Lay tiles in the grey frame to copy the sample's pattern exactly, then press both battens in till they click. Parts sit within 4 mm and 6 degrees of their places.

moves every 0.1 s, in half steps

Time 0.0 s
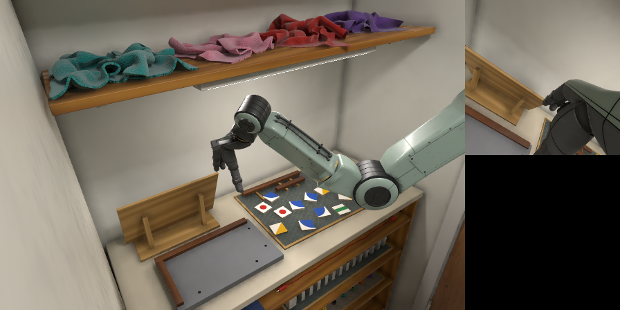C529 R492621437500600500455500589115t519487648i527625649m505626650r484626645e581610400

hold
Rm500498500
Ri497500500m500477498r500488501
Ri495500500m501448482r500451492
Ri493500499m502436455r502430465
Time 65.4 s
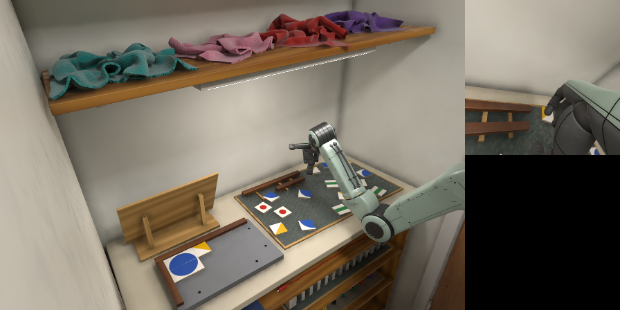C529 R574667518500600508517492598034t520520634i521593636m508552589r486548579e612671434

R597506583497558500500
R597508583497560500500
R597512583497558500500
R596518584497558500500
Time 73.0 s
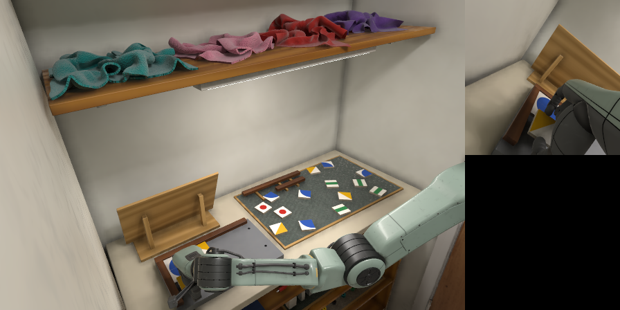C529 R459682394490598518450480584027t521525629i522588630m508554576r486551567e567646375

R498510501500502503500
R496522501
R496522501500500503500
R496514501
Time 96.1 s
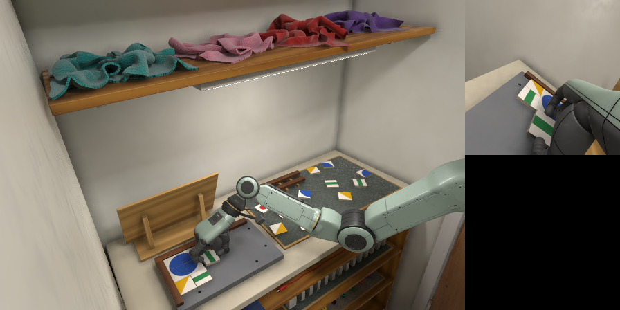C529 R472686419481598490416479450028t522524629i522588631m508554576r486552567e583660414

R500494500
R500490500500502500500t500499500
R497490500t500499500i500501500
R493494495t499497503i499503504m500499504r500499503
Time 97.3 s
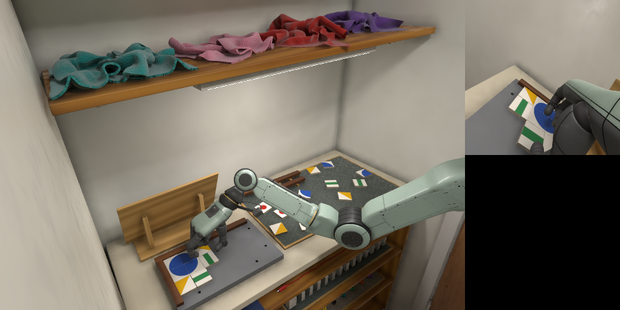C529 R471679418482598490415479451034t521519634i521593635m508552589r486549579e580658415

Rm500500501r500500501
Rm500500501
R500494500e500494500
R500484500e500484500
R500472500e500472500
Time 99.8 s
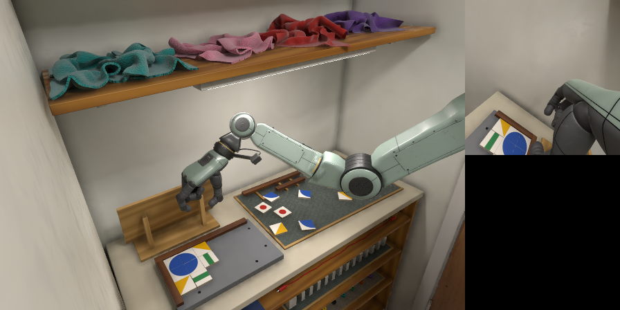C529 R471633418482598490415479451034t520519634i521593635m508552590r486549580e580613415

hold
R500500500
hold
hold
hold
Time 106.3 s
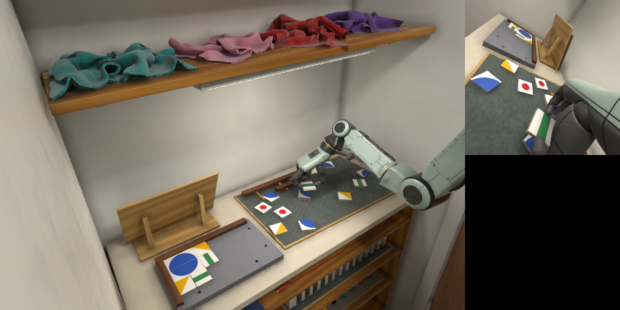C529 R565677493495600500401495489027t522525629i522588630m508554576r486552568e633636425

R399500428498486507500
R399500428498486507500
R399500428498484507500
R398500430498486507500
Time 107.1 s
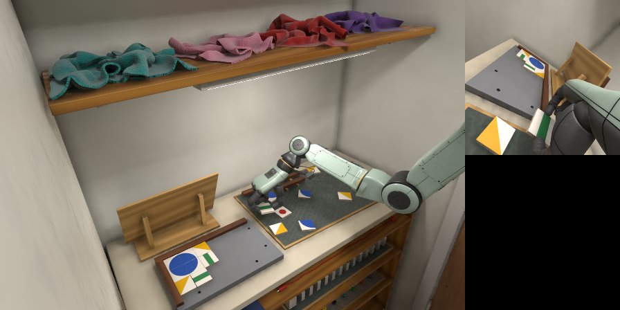C529 R519677462488599496406487467027t522525629i522588630m508554576r486552568e615632421

R399500431498486507500
R399500431498486507500
R398500430498486507500
R400502433498486507500
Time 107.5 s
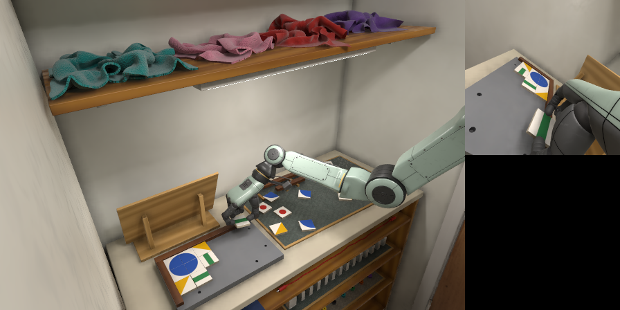C529 R496677446485599493411484457027t522525629i522588630m508554576r486552568e601625421

R407508438498488507500
R430518452498492504500
R454526468498494504500
R477518485
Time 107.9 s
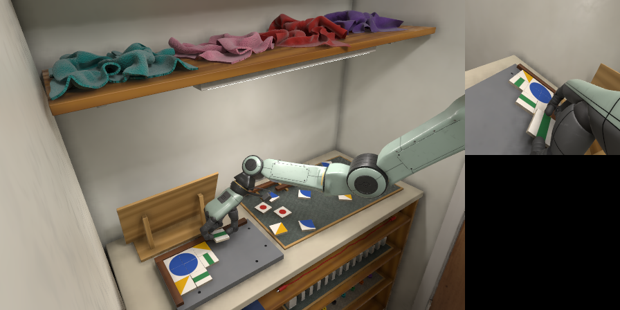C529 R479681435484598490415481451027t522525629i522588630m508554576r486552568e587616421

hold
hold
hold
hold
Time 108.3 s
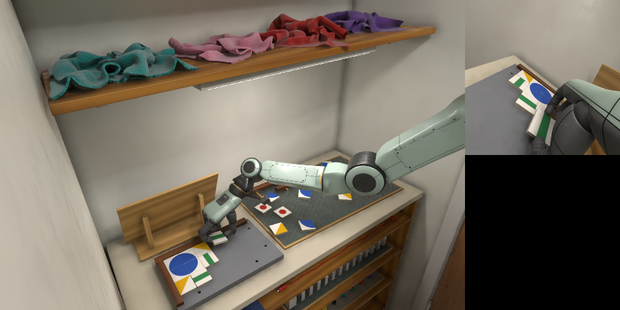C529 R478681435483598490415480451027t522525629i522588630m508554576r486552568e587615421

R497514503498498501500
R495524504497498500500
R495522504
R497514503
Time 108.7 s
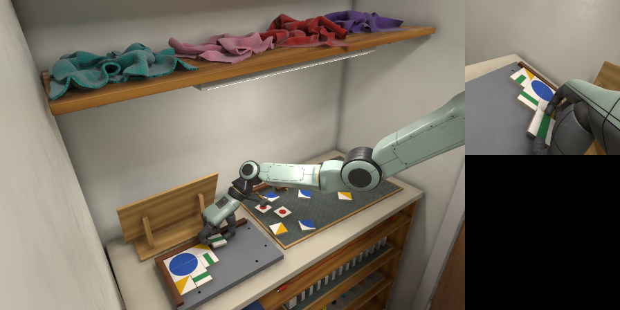C529 R478685435483598489416479450027t522525629i522588630m508554576r486552568e584612423

R496508501
R494502502
R496500501
hold
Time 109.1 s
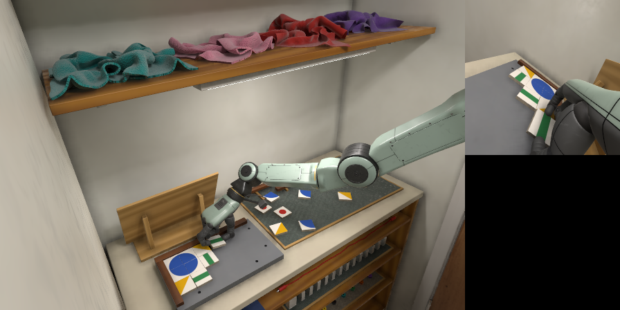C529 R477687436483598489416479450027t522525629i522588630m508554576r486552568e582610424

hold
Rt499505499i501495499
Rt500502500i500498500
R500498500t500499500i500501500
R500494500
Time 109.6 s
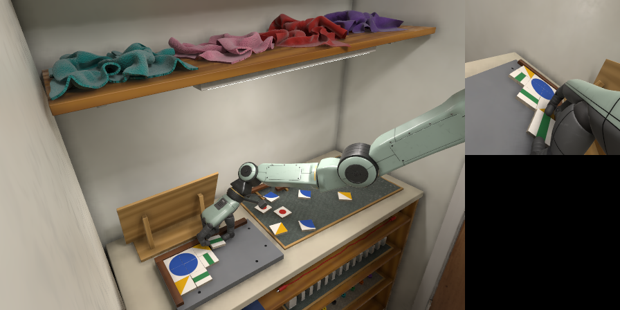C529 R477686436483598489416479450029t522524629i522589631m508554576r486552568e582610424

R500490500t500499500
R499490498t500499500i500501500
R495494494t499496503i499503504m500500501r500500501
R491498492t498497504i499503505m500499506r500498505
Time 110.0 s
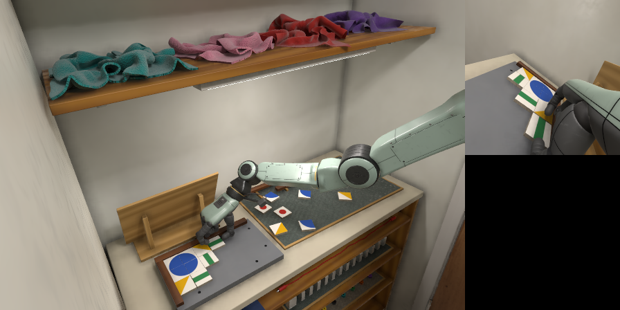C529 R476685435483598489416479450031t522522630i522591632m508554576r486552568e582611424

R492496497i499502504m500500507r500497508
R497490500m500500507r500497508
R501476502t499499501m500499506r500499505
R507464505500504500500t500499501m500499505r500500503
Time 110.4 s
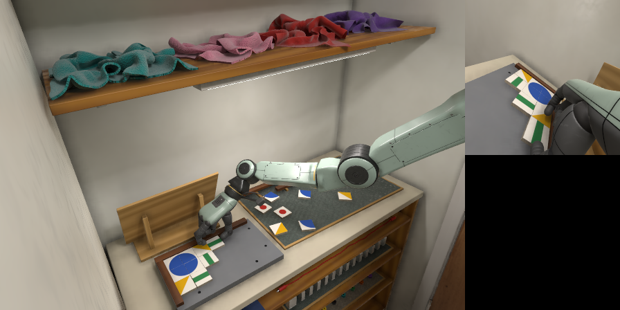C529 R475682435483598489416479450034t520520633i521593636m508553585r486548577e582611423

R525474523500512500500m500499504r500500502
R545492543502520499500m500500503r500500502
R558500558500528497500
R570500572502536496500r500500501
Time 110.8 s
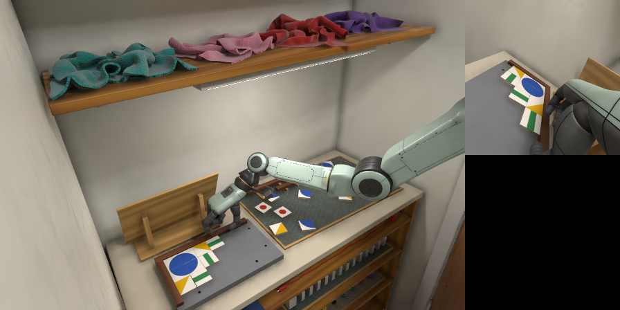C529 R484678443482598492409480463035t521519634i521593636m508553589r486548579e594621421

R579500580502540496500
R584500586500542494500
R588500590500544494500
R587500592500544494500
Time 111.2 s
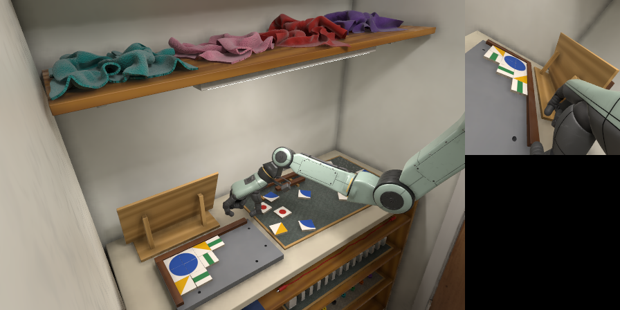C529 R500678459483599497402483489035t521519634i521593636m508553589r486548579e610631419

R587500592500544494500
R587500592502546493500
R587500592502546493500
R588500593499544493500
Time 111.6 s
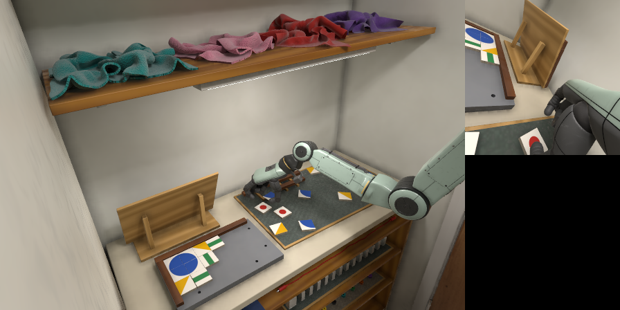C529 R522678482488599503405487528035t521519634i521593636m508553589r486548579e621635417

R588500593498544494500
R586500595500546494500
R588500593499546493500
R588500593498544494500
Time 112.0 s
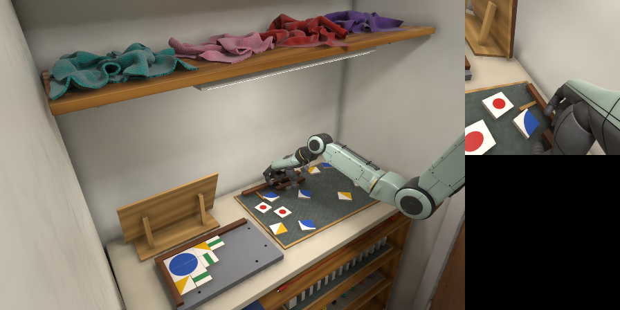C529 R542677502493600504419492559035t521519634i521593636m508553589r486548579e626636419

R588500593498544494500
R589500595498546494500
R586500595498546494500
R586498595498546494500
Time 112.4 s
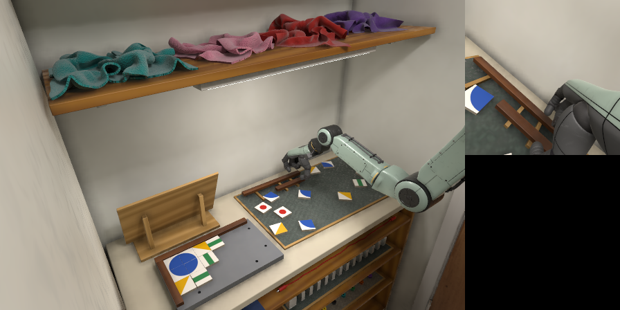C529 R562677522497600503444496583035t521519634i521593636m508553589r486548579e628635425

R588502593496544495500
R588508593497544497500
R579518585497540497500
R556530560499528496500
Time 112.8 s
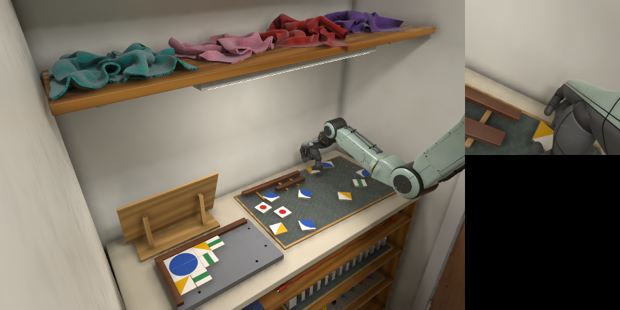C529 R582679541499600500473500596035t521519634i521593636m508553589r486548579e629631435

R533534535500516497500
R513520515502508499500
hold
hold
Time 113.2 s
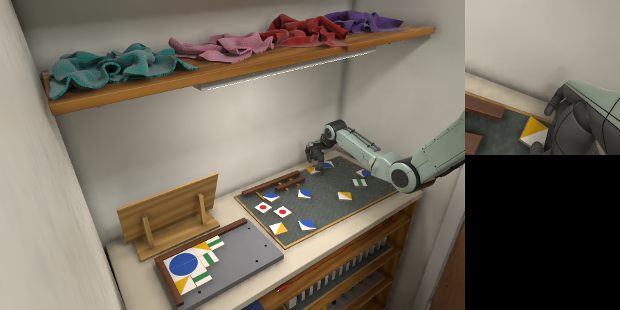C529 R586683546500600500481500598035t521519634i521593636m508553589r486548579e629629438

R499502498
hold
hold
hold
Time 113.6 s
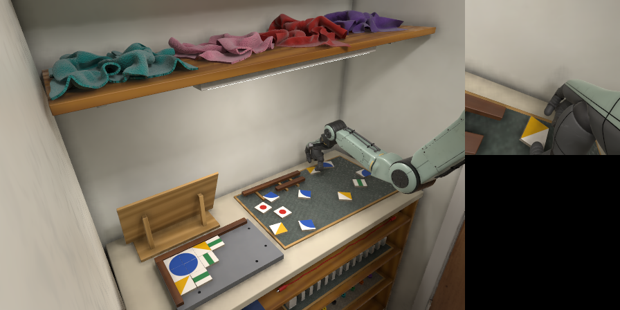C529 R586684546500600500481500598035t521519634i521593636m508553589r486548579e629629437

R500502500
hold
R500500500
hold
hold
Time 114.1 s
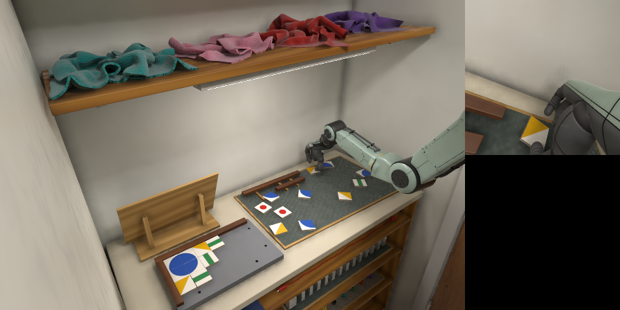C529 R586684546500600500481500598035t521519634i521593636m508553589r486548579e629629437

R502514499
R502532499
R500536500
R500526500
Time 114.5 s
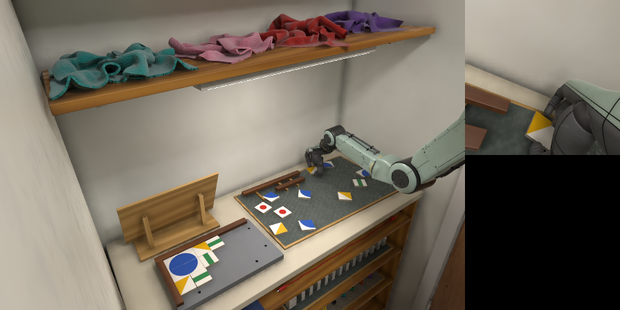C529 R586690546500600500481500598035t521519634i521593636m508553589r486548579e629629437

R500514500
hold
Rt500501500
hold
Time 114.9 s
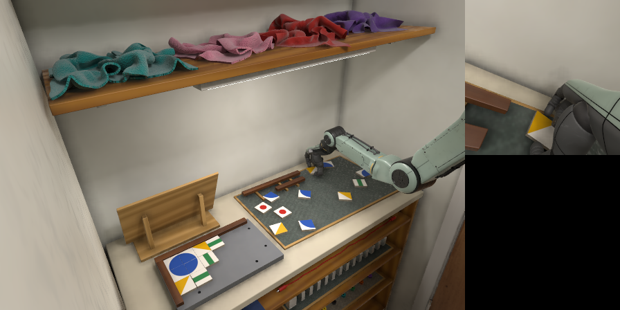C529 R586690546500600500481500598035t521519634i521593635m508553589r486548579e629629437

Rt500501499i500499499
R502512499t501505495i501496495
R502514499t502508495i502492495
R499516498t502510497i502490497
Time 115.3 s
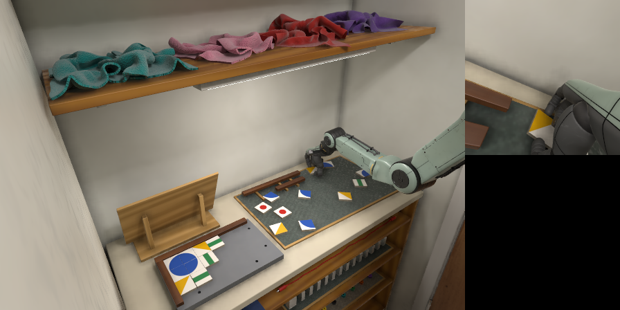C529 R586691546500600500481499598028t522524629i522589631m508553589r486548579e629629437

R499514498t500499502i500500501
Rt499501502i500498500m500500498r500500498
R500514497t499504501i500496499m500500496r500500496
Ri501495499
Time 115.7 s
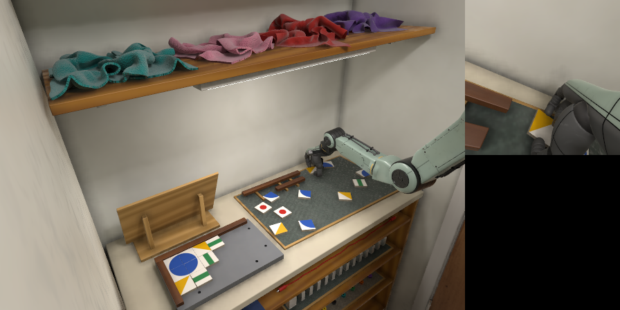C529 R586691546500600501481499598028t521524630i522589631m508553587r486548577e629629437

Rt500505499i501494498m500500496r500500496
R502510499t501506497i501493497m500500496r500500497
R502506499i501493498m500500496r500500497
R502494499t501507498i501493499m500500496r500501497
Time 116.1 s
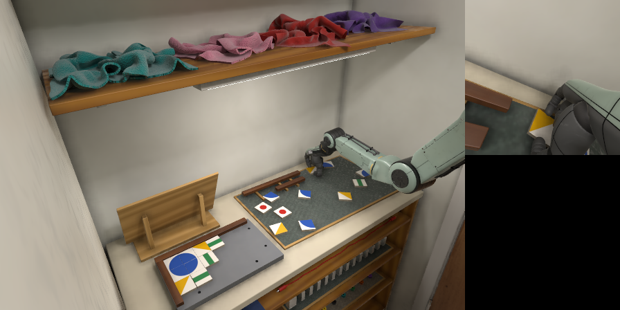C529 R586692546500600500481500598027t522524629i522588630m508553582r486548573e629629437

R500478497
R496452493500498500500m500500497r500501497
R491430487500494500500i501492498m500500497r500501497
R468438459502482499500
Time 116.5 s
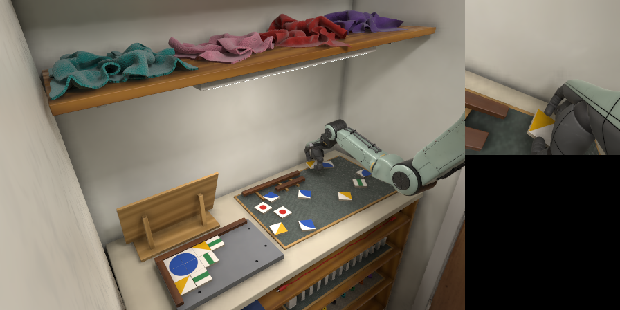C529 R584680543500600501477499597027t522524629i522588631m508553578r486550569e630630436

R440460427503468500500m500501498r500501498
R425482406504458502500
R421492402503456503500
R421498402503456503500
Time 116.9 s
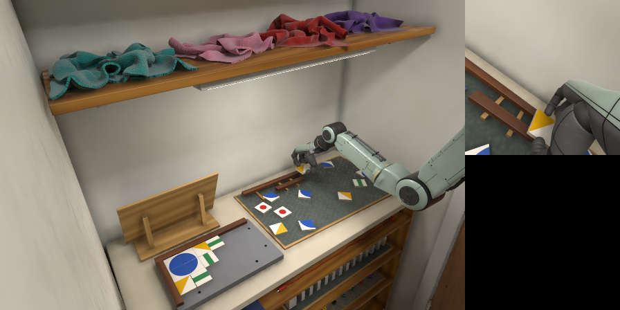C529 R568676524498600504449496586027t522524629i522588631m508554576r486551568e630635425

R421500402503456503500
R424502402501456504500
R423502400501456504500
R421500402501456504500
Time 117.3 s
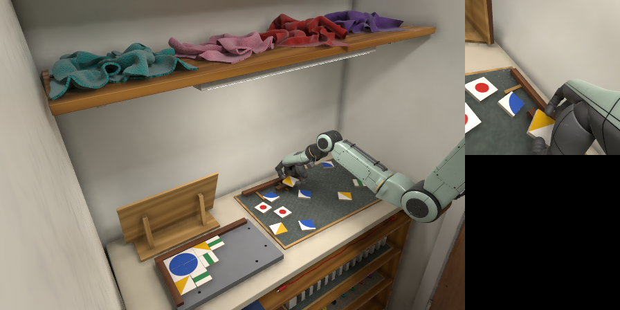C529 R550677502495600505424493564027t522524629i522588631m508554576r486551567e630638416

R421500402501456504500
R422500403500456506500
R424502402500456506500
R423500400500456506500
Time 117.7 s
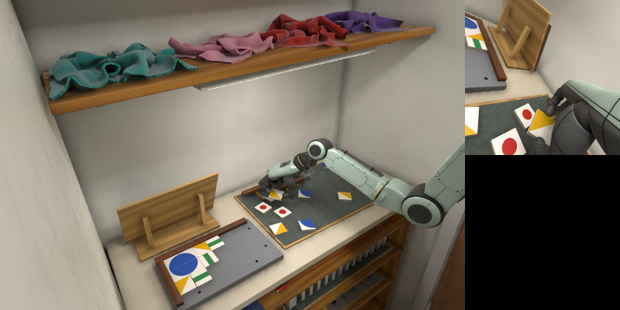C529 R535677484491599505409490540027t522524629i522588631m508554576r486551567e627638412

R421500402500456506500
R421500402500456506500
R422500403498456507500
R422500403497456505500
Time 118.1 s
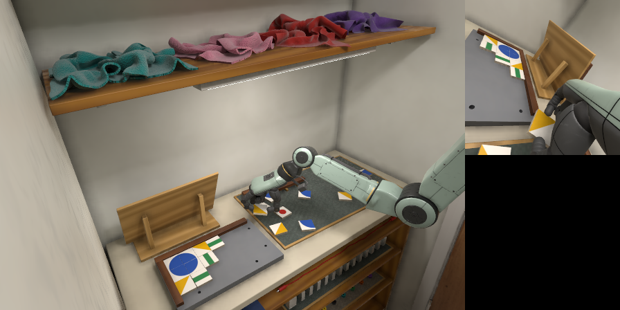C529 R515677460486599501401486503027t522524629i522588631m508554576r486551567e621637411

R422500403498456504500
R421498402498456507500
R422498403498456507500
R422504403497456505500
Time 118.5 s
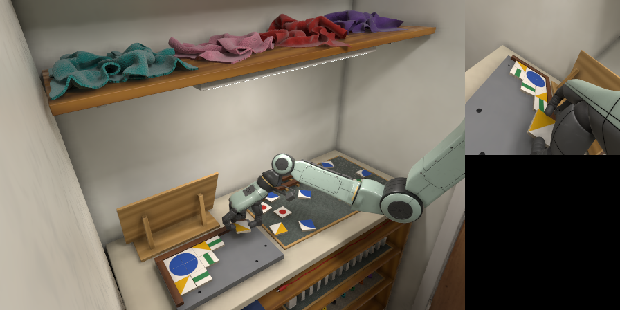C529 R499677442484599497405484475027t522524629i522588631m508554576r486551567e610633413

R423508408497458505500
R438516424497466505500
R459524449497478503500
R479520473498488501500
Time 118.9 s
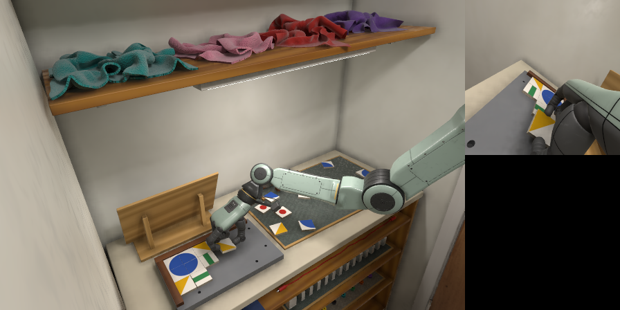C529 R486681425484598491414481452027t522524629i522588631m508554576r486551567e597625414

hold
hold
R500498500498500501500
hold
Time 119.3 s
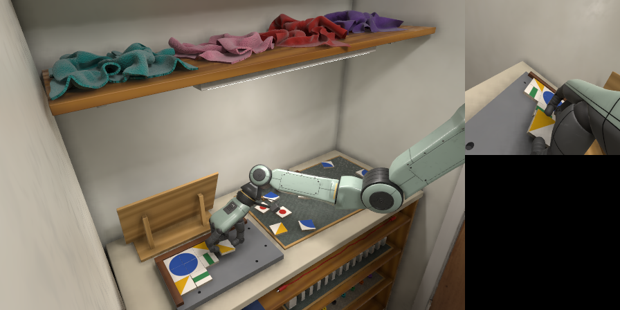C529 R485682424483598490416480450027t522524629i522588631m508554576r486551567e595625414

R500500500
R500508500
R500518500498500501500
R497520500
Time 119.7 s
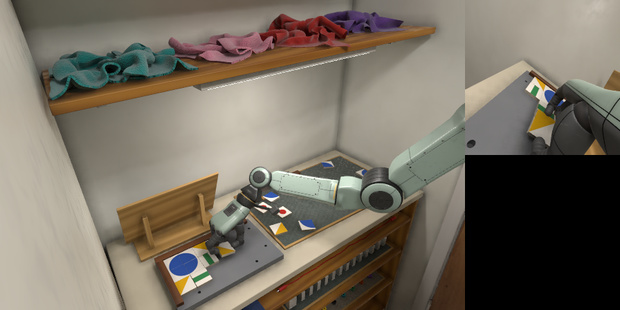C529 R485684424483598489416480450027t522524629i522588631m508554576r486551567e595624414

R496518501
R493510501
R493504501
R496500501
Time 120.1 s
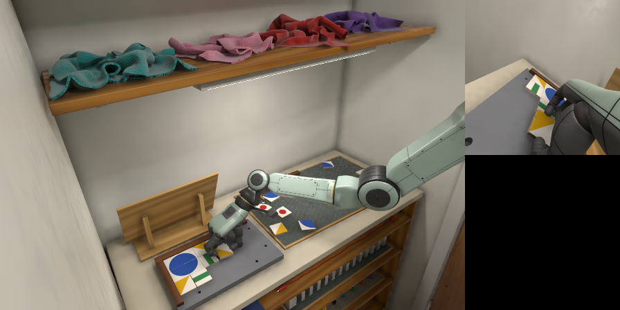C529 R483687424482598489416479450027t522524629i522588631m508554576r486551567e594623415

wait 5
R501498502
hold
hold
R500500500t499506499i501493498r500501500
Rt500503499i501497499
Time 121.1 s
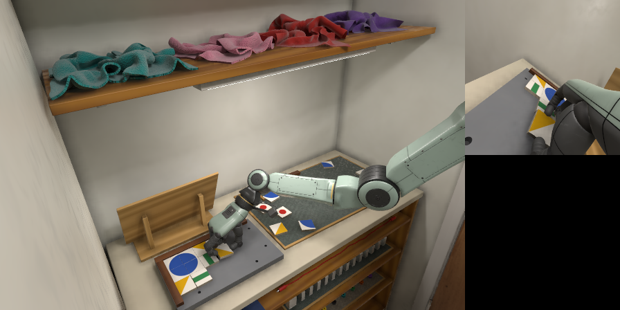C529 R483686425482598489416479450027t522524629i522588631m508554576r486551567e593623415

R500496500t501500500i500500501r500499500
R500492500t501499500i500501500r500499500
R500492500t500499500
R500492500t499498500i500500499
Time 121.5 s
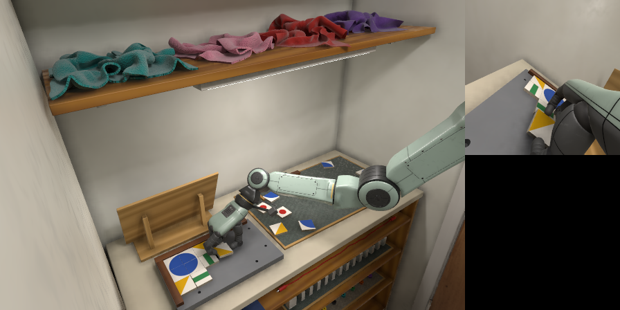C529 R483685425482598489416479450030t522523630i522590631m508554576r486550567e594623415

R495494497t499498501i500501500
R489498493t497496504i498504505m500499502r500500502
R490496495t498497504m500499506r500499506
R496490498i499502503m500500507r500499506
